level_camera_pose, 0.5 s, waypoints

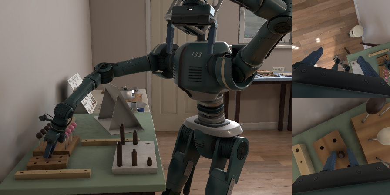R -434 523 1325, -40 92 6, 15 0 99, 34. L 121 59 918, -11 98 -18, -88 -1 47, 110. Base. Camera 567, 0 21 98, 100 2 0
R391631581460592506515500599034 L530515479489598482412499547110 B500500500

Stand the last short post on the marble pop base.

R391631581460592506515500599015
